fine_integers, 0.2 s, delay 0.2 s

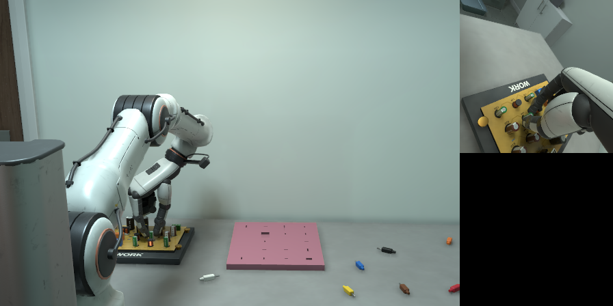R 713 71 58, 5 6 -100, -53 85 2, 0, tips 31 54 178, 30 83 180, 8 57 91, -14 54 84, -30 54 77. Base. Camera -658 -344 593, 96 14 -23, 13 -99 -3
71313,7108,5838,-8469,29562,591,0,3093,5407,17820,3029,8293,17951,772,5723,9076,-1357,5368,8410,-2963,5398,7665,0,0,0

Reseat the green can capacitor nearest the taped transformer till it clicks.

71174,7255,5728,-8486,29604,622,0,3807,5068,17718,2929,8594,17951,769,5702,9027,-1397,5427,8412,-2963,5398,7765,-8,-4,-4
